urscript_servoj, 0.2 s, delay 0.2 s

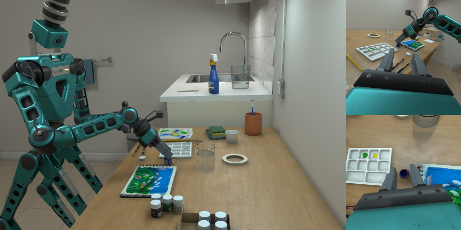R joints 36 32 -33 89 -144 63 13, 611 -221 48, 63 18 -75, 27 -96 0, 37. L joints -5 11 -26 111 -107 25 -63, 428 -26 89, 62 -78 0, -78 -62 0, 48. Torso joints 137. Camera 796 -1256 451, -15 96 -24, 99 14 -5
servoj([0.6231, 0.5646, -0.5794, 1.5448, -2.5129, 1.1041, 0.2233]) # right
rq_move(154) # right
servoj([-0.0901, 0.1978, -0.4606, 1.9304, -1.8624, 0.4308, -1.1052]) # left
rq_move(124) # left
set_torso([0.137])

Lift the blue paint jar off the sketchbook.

servoj([0.6249, 0.5610, -0.5811, 1.5368, -2.5141, 1.0985, 0.2207]) # right
servoj([-0.0899, 0.1979, -0.4608, 1.9301, -1.8614, 0.4307, -1.1061]) # left
